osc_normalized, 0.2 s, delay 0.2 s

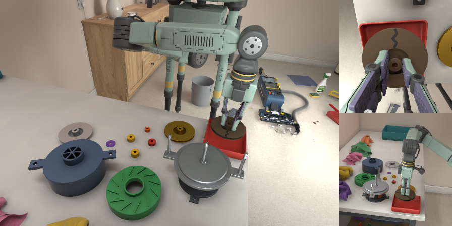R 566 212 99, 1 0 -100, -3 -100 0, 21. Base. Camera 1104 176 489, -77 -23 -59, -32 95 4

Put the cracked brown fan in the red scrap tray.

[-0.003, 0.000, -0.037, 0.000, 0.000, 0.000, 0.77, 0.000, 0.000, 0.000]
